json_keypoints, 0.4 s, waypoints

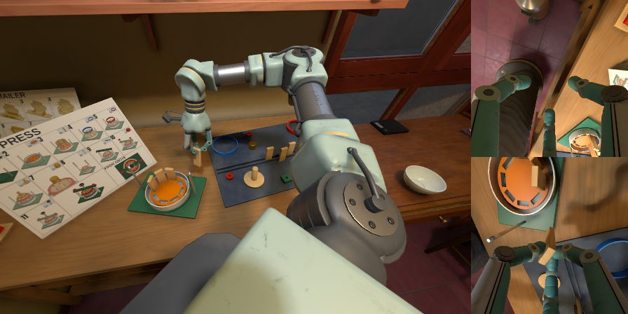R 472 -311 156, -4 17 -98, 18 -97 -17, 5, tips 0 -14 145, 5 7 142, -5 7 143. L 473 295 218, 0 0 -100, 98 18 0, 60, tips 0 38 147, 33 -19 147, -33 -19 146. Base. Head -49 46. Camera 79 -61 586, 45 -53 -72, -76 -65 0
{"right": {"points": [476.3, -331.3, 274.1, 469.6, -298.8, 158.1, 474.1, -322.9, 153.8], "thumb": [0.0, -13.7, 145.0], "index": [4.8, 7.4, 141.9], "middle": [-5.0, 7.2, 142.7]}, "left": {"points": [472.6, 294.2, 338.3, 512.4, 301.9, 218.4, 433.3, 287.3, 218.2], "thumb": [0.0, 38.2, 146.8], "index": [33.5, -19.2, 146.9], "middle": [-32.9, -18.6, 146.4]}, "base": [0.0, 0.0, 0.000], "head": [-0.857, 0.803]}

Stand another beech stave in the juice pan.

{"right": {"points": [499.6, -269.1, 238.7, 498.5, -216.6, 128.0, 489.9, -264.6, 116.6], "thumb": [0.0, 16.1, 123.7], "index": [-22.9, -12.9, 114.1], "middle": [23.7, -14.1, 113.6]}, "left": {"points": [472.5, 294.5, 338.1, 512.2, 302.2, 218.2, 433.3, 287.6, 218.0], "thumb": [0.0, 38.6, 146.9], "index": [33.3, -19.2, 147.0], "middle": [-33.0, -18.8, 146.3]}, "base": [0.1, 0.1, 0.000]}
